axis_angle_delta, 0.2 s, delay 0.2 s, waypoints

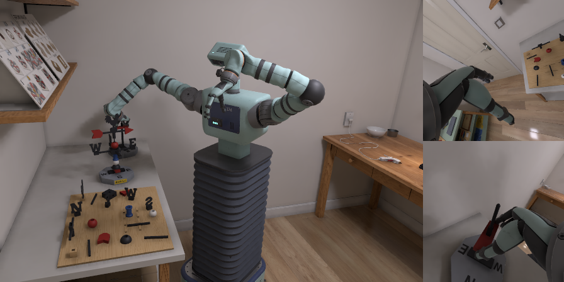R 131 -728 177, -12 -49 -86, -97 23 1, 48, tips 13 -2 105, 13 79 107, 5 38 53. L 421 199 502, 0 0 -100, -100 0 0, 81, tips 13 10 103, 18 -89 104, 3 -90 105. Base. Camera 1325 875 807, -75 -57 -34, -62 79 4

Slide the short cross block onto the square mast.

right position: 0.0 -0.1 -2.9; rotation: -0.02 -0.22 0.97 1.0; gripper: 3.3; thumb: 0.0 1.8 0.1; index: 0.0 -1.4 0.1; middle: 0.0 0.0 0.1
left position: 0.0 0.0 0.0; rotation: -0.19 -0.98 -0.07 0.2
base: 0.0 0.1 0.0
